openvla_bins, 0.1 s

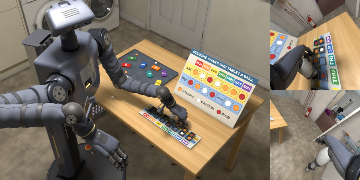R -88 232 1007, 0 74 67, 95 22 -24, 96, tips 15 -12 123, 21 106 124, 4 106 125, -13 107 122, -28 104 102. L 239 195 1605, 1 74 67, -93 -24 27, 5, tips 18 -32 107, 18 -60 108, 7 -44 66, -10 -42 59, -21 -41 54. Base. Camera 1236, 0 -74 -67

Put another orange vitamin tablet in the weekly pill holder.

128 128 128 128 128 128 255 128 128 128 128 128 128 128 128 128 128 128 128 128 128 128 128 128 128 128 128 128 25 128 130 128 128 126 128 128 128 128 128 128 128 128 128 128 128 128 128
